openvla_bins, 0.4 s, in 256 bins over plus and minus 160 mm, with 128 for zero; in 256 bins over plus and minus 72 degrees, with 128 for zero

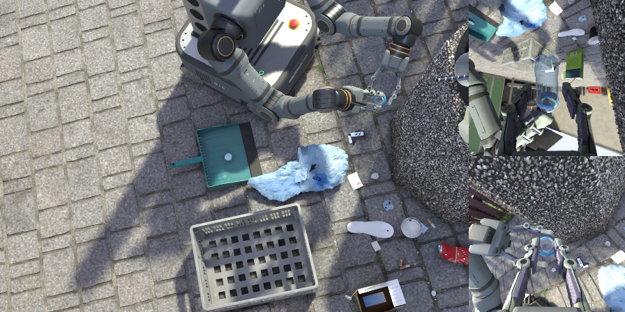R 447 -175 1754, 80 -5 59, -16 94 29, 25. L 470 -194 1799, -30 89 33, 92 37 -16, 56. Camera 2092, -13 -31 -94

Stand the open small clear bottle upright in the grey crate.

105 155 124 128 128 128 51 137 102 119 128 128 128 135
